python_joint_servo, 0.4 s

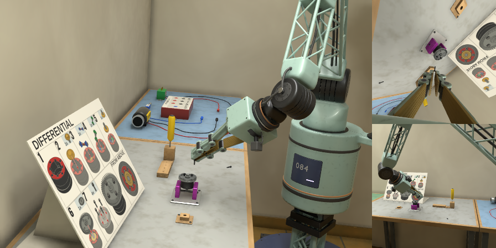R joints -17 43 104 -59 63 2, 800 -40 122, 9 -77 -63, 81 -31 49, 5. Torso joints 50. Base. Camera 1839 758 584, -74 -61 -28, -65 76 7
arm.servo_j([-0.289, 0.749, 1.807, -1.026, 1.104, 0.028])
arm.gripper.move(0.005)
torso.move(0.050)
base.move(0.000, 0.000, 0.000)

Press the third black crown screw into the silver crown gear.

arm.servo_j([-0.384, 0.837, 1.891, -1.388, 1.270, -0.094])
arm.gripper.move(0.000)
